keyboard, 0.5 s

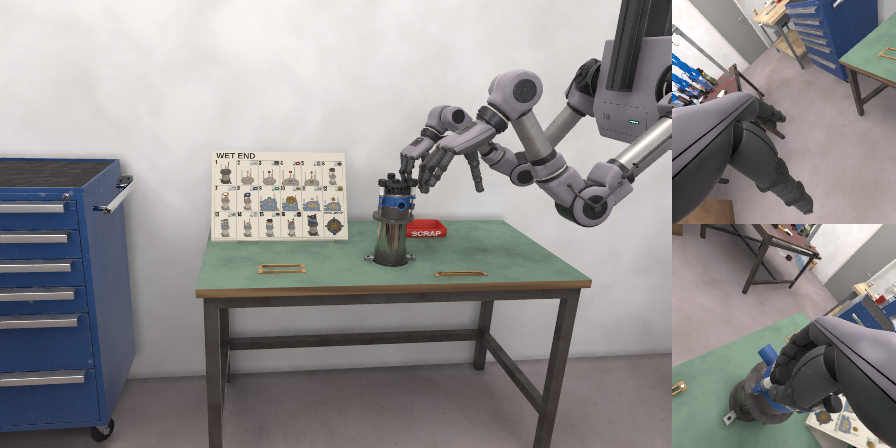R 268 367 1657, 0 100 2, -85 1 -53, 27, tips 15 26 124, 22 68 125, 5 68 126, -11 40 62, -27 38 56. L 245 240 1047, 0 100 0, 100 0 6, 96, tips 15 12 123, 26 -105 124, 5 -106 125, -16 -106 122, -40 -102 103. Base. Camera 653, 1 30 95, 100 -4 0

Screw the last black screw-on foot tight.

R> r1 w1 q28 x22 thumb 0 11 -3 index 0 -6 -2 middle 0 -6 -2 ring 0 0 -3 little 1 -1 -3
